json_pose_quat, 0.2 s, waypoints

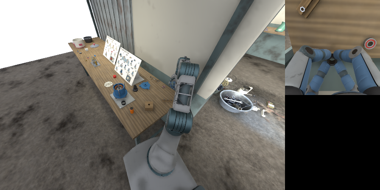R 532 -437 79, 0 0 -100, 86 -51 0, 17, tips 0 -17 157, 16 0 157, 0 19 157, -20 0 157. Base. Camera 13 132 733, 62 -27 -74, -39 -92 0
{"arm": {"position": [0.532, -0.437, 0.079], "rotation": [0.000, 0.867, 0.497, -0.001], "gripper": 0.017, "thumb": [0.000, -0.017, 0.157], "index": [0.016, 0.000, 0.157], "middle": [0.000, 0.019, 0.157], "ring": [-0.020, 0.000, 0.157]}, "base": [0.000, 0.000, 0.000]}

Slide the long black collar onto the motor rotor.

{"arm": {"position": [0.536, -0.416, 0.084], "gripper": 0.003, "thumb": [0.000, -0.009, 0.154], "index": [0.003, 0.000, 0.151], "middle": [0.000, 0.006, 0.150], "ring": [-0.008, 0.000, 0.151]}}
